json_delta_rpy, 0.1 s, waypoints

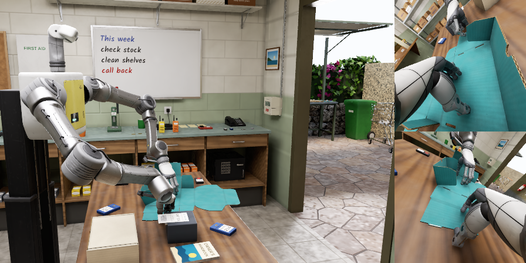R 512 -100 10, -10 21 -97, 20 96 18, 29, tips 14 18 123, 17 78 124, 7 47 80, -11 44 71. L 500 178 17, 7 2 -100, -50 87 -1, 82, tips 10 -1 134, 25 -102 135, 6 -97 135, -11 -100 132. Base. Camera 690 -1428 619, -2 98 -17, 100 2 0

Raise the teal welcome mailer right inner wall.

{"right": {"position": {"x": -0.3, "y": 3.6, "z": -3.3}, "rotation": {"roll": 0.5, "pitch": 0.2, "yaw": -0.1}, "grip": 0.13, "thumb": {"thumb_x": 3.0, "thumb_y": 15.7, "thumb_z": -1.6}, "index": {"index_x": -0.1, "index_y": 0.1, "index_z": -0.1}, "middle": {"middle_x": 0.0, "middle_y": 0.0, "middle_z": -0.4}, "ring": {"ring_x": 0.0, "ring_y": -0.4, "ring_z": 0.0}}, "left": {"position": {"x": -1.5, "y": 1.1, "z": -15.2}, "rotation": {"roll": 0.1, "pitch": 1.0, "yaw": -0.5}, "grip": 0.64, "thumb": {"thumb_x": 3.0, "thumb_y": -21.2, "thumb_z": 1.1}, "index": {"index_x": -0.6, "index_y": 11.2, "index_z": 1.0}, "middle": {"middle_x": 1.0, "middle_y": -8.0, "middle_z": 1.5}, "ring": {"ring_x": 0.0, "ring_y": -0.1, "ring_z": 0.0}}, "base": {"forward": 0.0, "left": -0.3, "turn_left": -0.1}}
